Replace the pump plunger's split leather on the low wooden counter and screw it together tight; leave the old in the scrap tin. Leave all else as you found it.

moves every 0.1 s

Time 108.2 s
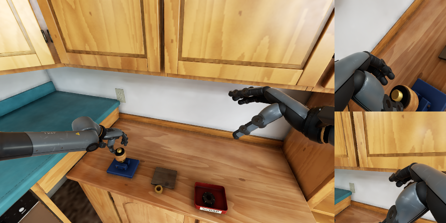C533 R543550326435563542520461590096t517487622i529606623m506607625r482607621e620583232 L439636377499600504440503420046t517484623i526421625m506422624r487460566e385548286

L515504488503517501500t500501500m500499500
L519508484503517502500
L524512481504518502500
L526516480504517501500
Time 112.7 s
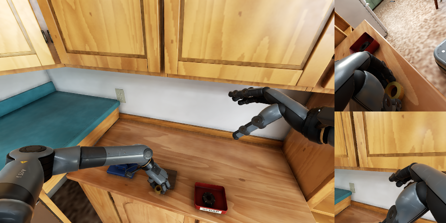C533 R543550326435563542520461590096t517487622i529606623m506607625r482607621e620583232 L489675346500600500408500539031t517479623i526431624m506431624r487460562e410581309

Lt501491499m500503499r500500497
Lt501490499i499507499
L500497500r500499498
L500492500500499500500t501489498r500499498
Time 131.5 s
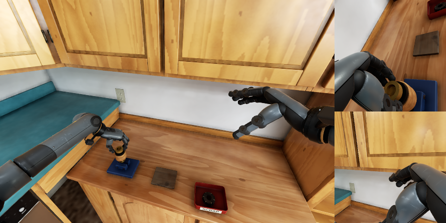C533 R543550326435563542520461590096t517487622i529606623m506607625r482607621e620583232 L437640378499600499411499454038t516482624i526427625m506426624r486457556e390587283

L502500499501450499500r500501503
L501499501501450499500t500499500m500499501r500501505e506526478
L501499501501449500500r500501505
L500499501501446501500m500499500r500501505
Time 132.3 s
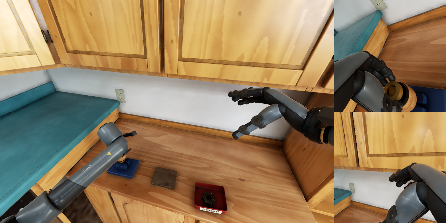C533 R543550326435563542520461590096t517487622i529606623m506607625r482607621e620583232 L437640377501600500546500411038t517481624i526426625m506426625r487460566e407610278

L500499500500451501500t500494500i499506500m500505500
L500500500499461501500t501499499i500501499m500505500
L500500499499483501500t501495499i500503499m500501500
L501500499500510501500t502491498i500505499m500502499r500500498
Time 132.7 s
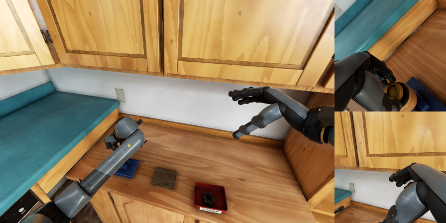C534 R543550326435563542520461590096t517487622i529606623m506607625r482607621e620583232 L436640377500600500590500457032t516479624i526430625m506431625r487460567e419613287

L500500499500532500500t501489498i499507499m500503498r500500497
L500500500499547500500t501491499i500506499m500503499e459487475
L501500500499553500500m500503499r500500497
L501500500500555500500t500490498i500506499r500500497
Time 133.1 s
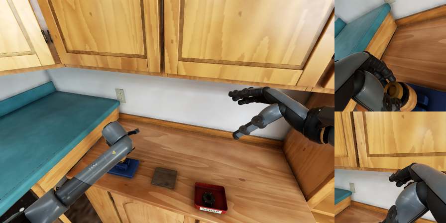C533 R543550326435563542520461590096t517487622i529606623m506607625r482607621e620583232 L437640377500600500557500418031t517477624i526430625m506431624r487460564e405609278

L501501499500556500500t500489498i499507499m500504499
L502501499500556500500r500500497
L501501500500554499500i499508498m500505498
L501501500500552499500r500499497
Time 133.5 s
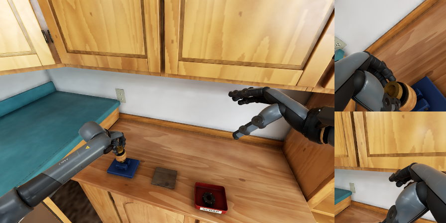C533 R543550326435563542520461590096t517487622i529606623m506607625r482607621e620583232 L437640378499600500468499405030t515477624i526430625m506430625r487460560e391596274

L500501500499550499500
L500501500499550500500
L500501500500551500500t502489498m500504499r500499498
L501500500500553499500
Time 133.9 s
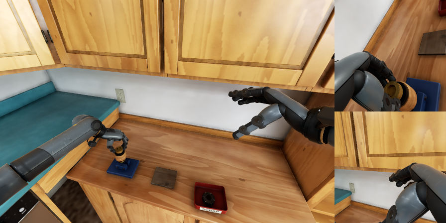C533 R543550326435563542520461590096t517487622i529606623m506607625r482607621e620583232 L437640378499600500412499453030t516477624i526431625m506431624r487459558e390587284

L501500500499552499500t501493498i500504499m500503499r500499499
L501499500499543500500t500498500i500501500m500501500r500500501
L501499500499531500500t499501500i500499500m500499500r500501501
L501499500500516500500t499501500i500499500m500498500r500501501
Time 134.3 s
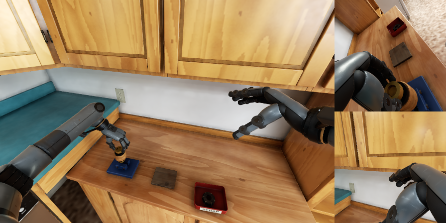C534 R543550326435564542520461590096t517487622i529606623m506607625r482607621e620583232 L437640377500600500400500509032t516478624i526430625m506431624r487458557e400586298

L501499499500505500500t499501500i500498500m500497500
L500500499t499502500i500497500m500497500
L500500500t499502500i500497500
hold
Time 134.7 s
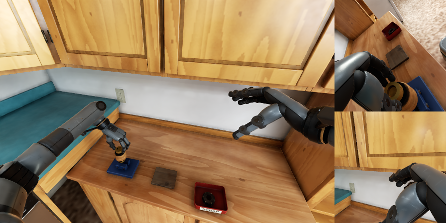C533 R543550326435563542520461590096t517487622i529606623m506607625r482607621e620583232 L438640378501600500402501518038t515481624i526427625m506427624r487459558e402586299

L500500500500497501500t501501500i500499500m500499500r500501503
L500500499500485500500t501500500m500499500r500501505
L500500499500471500500r500501506
L499501499500458500500t501499500r500500506
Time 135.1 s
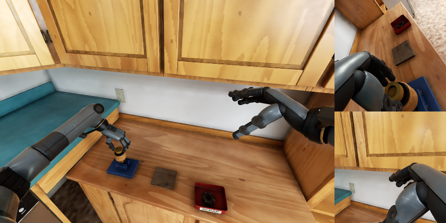C534 R543550326435563542520461590096t517487622i529606623m506607625r482607621e620583232 L437640377500600500400500496039t516482624i526426625m506426624r487460562e397587294

L499501499500450500500
L501500499500448500500e479503462
L502500500501449500500r500500501e491515466
L502500500501450499500
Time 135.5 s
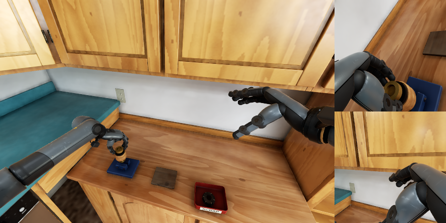C533 R543550326435563542520461590096t517487622i529606623m506607625r482607621e620583232 L437640378499600499430499428039t517481624i526426625m506426624r487460566e389589279

L501499500501450499500e507526479
L500500500501448500500
L500500500501446501500
L500500501501445501500
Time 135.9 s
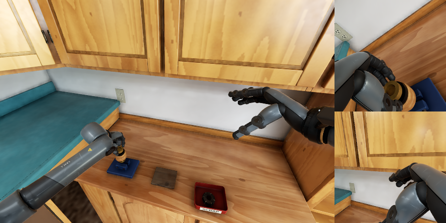C533 R543550326435563542520461590096t517487622i529606623m506607625r482607621e620583232 L437640377501600499490499400039t517481624i526426625m506426624r487460566e395602273

L500499501500444501500t500497500i500502500m500501501
L500500500500444501500t500494500i499506500m500504501
L500500500500445501500m500505500
L500500500500453501500t500498500i500503500m500506500e540510528
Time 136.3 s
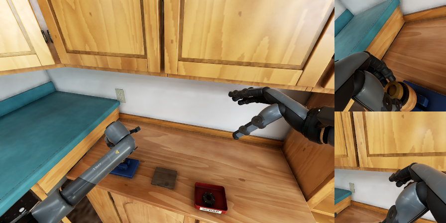C533 R543550326435564542520461590096t517487622i529606623m506607625r482607621e620583232 L436640377501600501574499433033t516479624i526429625m506429625r487460566e412612282

L501499500499464501500t501499499i500500499m500506499
L500500499499488501500t501495499i500504499m500502499
L500500499499515501500t501490498i500506499m500502498r500500498
L500500499500536501500t501488498i499507499m500503498r500500497
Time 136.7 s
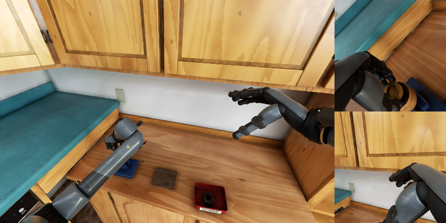C534 R543551326435563542520461590096t517487622i529606623m506607625r482607621e620583232 L436641377500600500586500448031t517478624i526430625m506431625r487460566e417613285

L501500500500549500500m500504499e457487474
L501500500500554500500t500488498m500505499r500500497
L501500500500556500500i499507499r500500497
L501501499500556500500
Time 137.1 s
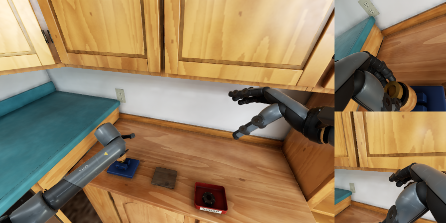C533 R543550326435563542520461590096t517487622i529606623m506607625r482607621e620583232 L437640378500600500526500403030t516477624i526430625m506431625r487460562e400606275

L501501499500556500500r500500497
L501501499500554499500
L500501500499552499500
L500501500499550500500r500499498
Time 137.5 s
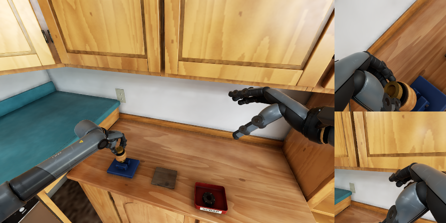C533 R543550326435563542520461590096t517487622i529606623m506607625r482607621e620583232 L437640378500600500448499415030t515477624i526430625m506430625r487460559e389591276

L500501500500550500500e505487525
L500501500500551500500
L500501500499554499500r500499499
L501500500499551499500t501494499i500504499m500503499
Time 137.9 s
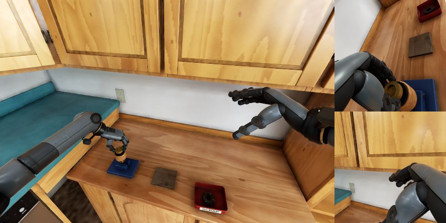C533 R543550326435563542520461590096t517487622i529606623m506607625r482607621e620583232 L437640378500600500403500475030t516477624i526430625m506431625r487459558e394587289

L501500500500541500500t500499500i500501500m500501500r500500501
L501499500500522500500t500501500i500499500m500499500r500501501
L501500500500496501500t499501500i500498500m500498500
L500501500500472501500t499501500i500497500m500497500
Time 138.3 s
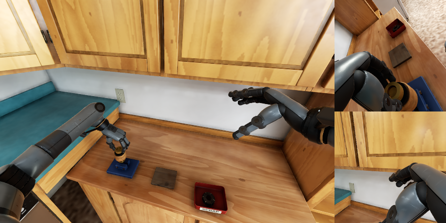C534 R543551326435563542520461590096t517487622i529606623m506607625r482607621e620583232 L437640377500600500400500507034t516480624i526429625m506430625r487459558e399587296

L499501499500455500500t500501500i500497500m500496500
L499500499500448500500t500503500i500496500m500496500
L501500499500448500500e481505463
L502499500501449500500t501501500r500501504e492516467
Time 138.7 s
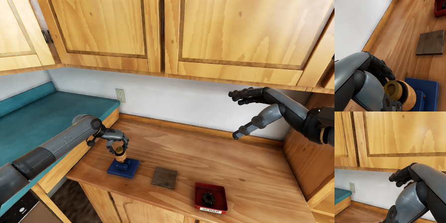C533 R543550326435563542520461590096t517487622i529606623m506607625r482607621e620583232 L437641378499600499420498440040t515482624i526425625m506426625r487459558e390588281

L502499500502450499500r500501506
L501499501502449500500t501499500i500501500e509527481
L501499500501447500500r500500504
L501499500501445500500r500500503
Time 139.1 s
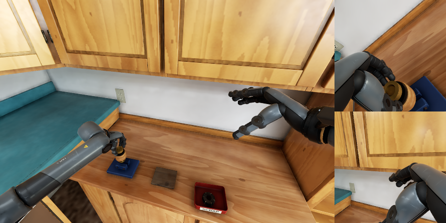C533 R543550326435563542520461590096t517487622i529606623m506607625r482607621e620583232 L437641377500600499474499403040t516482624i526425625m506425625r487460564e393599273

L500499501501445501500
L500499501501444501500t500496500i500504500m500503500
L500499501501444501500t500494500i499507500m500505500
L500499500501446501500t500494500m500505500
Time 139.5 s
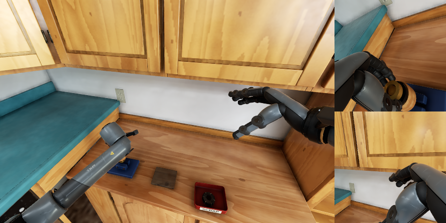C533 R543550326435564542520461590096t517487622i529606623m506607625r482607621e620583232 L437641377501600500553499415037t517480624i526427625m506427625r487460566e409611279

L500499500500454501500t500498500i500501500m500505500e538509527
L500499499500465501500t501496499i500504499m500501499
L500499499500481501500t501493499i500506499m500502499r500500499
Lt502488497i499508498m500504498r500500497
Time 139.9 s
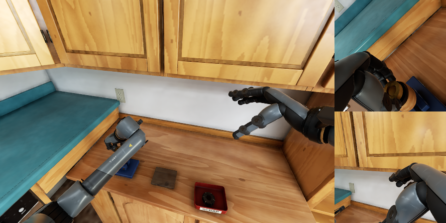C534 R543550326435564542520461590096t517487622i529606623m506607625r482607621e620583232 L437641377500600500593500462032t516478624i526429625m506430625r487460566e421614288

hold
Li499508498r500500497
L499499500500502500500r500500497
L499499500500512500500r500500497
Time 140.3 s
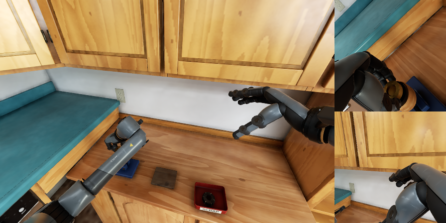C533 R543550326435563542520461590096t517487622i529606623m506607625r482607621e620583232 L437641377500600500593500462030t516477623i526430625m506430624r487460563e421614288

L500499500500525500500r500500497
L500499500500540500500
L500499500500550500500t501489498r500499497e456485473
L501500500500554500500
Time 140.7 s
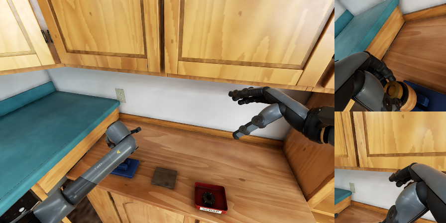C533 R543550326435563542520461590096t517487622i529606623m506607625r482607621e620583232 L437641377500600500559500419030t517477623i526430625m506431624r487460559e408610279

L501500500500555499500
L501500500500556499500r500499499
L501500499500555499500
L501500499500553499500
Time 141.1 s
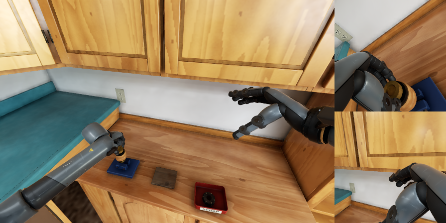C533 R543550326435563542520461590096t517487622i529606623m506607625r482607621e620583232 L437641378499600500480499402030t516477623i526430625m506430624r487458557e393599273

L501500499500551499500t501489498r500499499
L500500500499550500500
L500500500499550500500
L500500500500551499500
